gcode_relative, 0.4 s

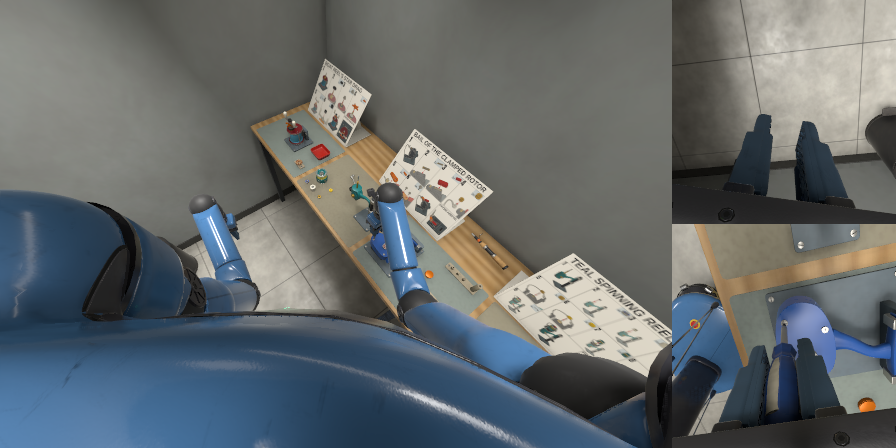R 509 -56 176, 0 -1 -100, 72 -69 1, 24. L 381 496 132, 0 0 -100, -50 86 0, 23. Base. Camera 93 14 936, 47 10 -88, 21 -98 0

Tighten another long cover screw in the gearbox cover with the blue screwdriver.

T1 G91 G1 X0.1 Y-0.6 Z4.9 A-0.1 B0.0 C12.3 S0.0
